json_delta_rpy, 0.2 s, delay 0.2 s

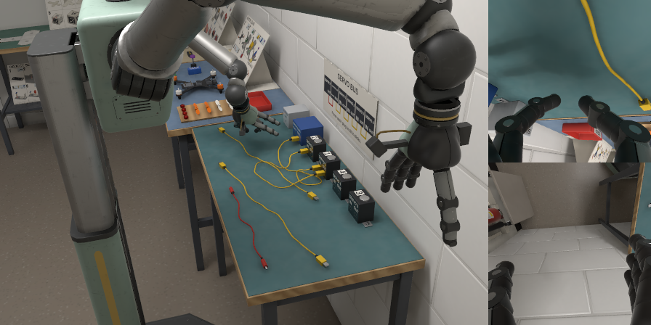R 457 -613 433, 0 0 -100, 0 100 0, 126, tips 0 -75 145, 23 74 147, 0 74 147, -23 74 147. L 438 483 57, 29 46 -84, -88 48 -5, 20, tips 0 20 145, 23 -103 129, 0 -18 146, -23 -102 129. Base. Camera 72 -1166 888, 17 85 -50, 97 -23 -6

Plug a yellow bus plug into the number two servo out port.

{"left": {"position": {"x": -14.8, "y": 21.2, "z": -0.1}, "rotation": {"roll": -0.1, "pitch": -0.1, "yaw": 7.9}}}
